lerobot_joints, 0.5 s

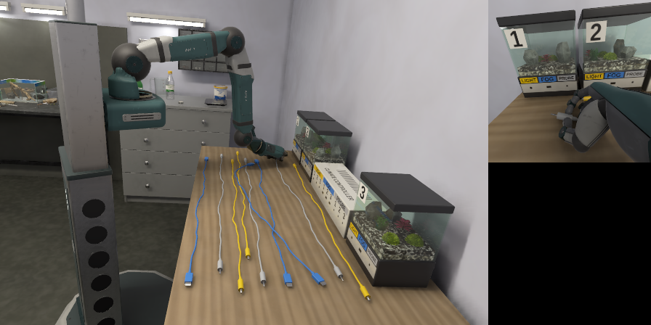R joints 5 70 104 -53 57, 668 -20 13, 56 45 -69, 67 -73 7, 1, tips 18 34 107, 22 56 109, 6 45 63. Torso joints 721. Base. Camera -203 -1050 491, 52 77 -35, 84 -53 8
{"j1.pos": 5.3, "j2.pos": 69.7, "j3.pos": 103.7, "j4.pos": -52.7, "j5.pos": 56.9, "grip.pos": 1, "thumb_x.pos": 17.6, "thumb_y.pos": 34.5, "thumb_z.pos": 106.6, "index_x.pos": 22.5, "index_y.pos": 55.5, "index_z.pos": 108.6, "middle_x.pos": 6.5, "middle_y.pos": 44.7, "middle_z.pos": 63.3, "t1.pos": 721.1, "forward.pos": 0.0, "left.pos": 0.0, "turn_left.pos": 0.0}

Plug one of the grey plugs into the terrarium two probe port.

{"j1.pos": 11.5, "j2.pos": 59.1, "j3.pos": 108.8, "j4.pos": -34.8, "j5.pos": 77.8, "grip.pos": 0, "thumb_x.pos": 20.6, "thumb_y.pos": 46.5, "thumb_z.pos": 99.6, "index_x.pos": 21.5, "index_y.pos": 43.5, "index_z.pos": 100.6, "middle_x.pos": 6.5, "middle_y.pos": 44.9, "middle_z.pos": 62.8, "t1.pos": 721.1, "forward.pos": 0.1, "left.pos": 0.0, "turn_left.pos": 0.0}
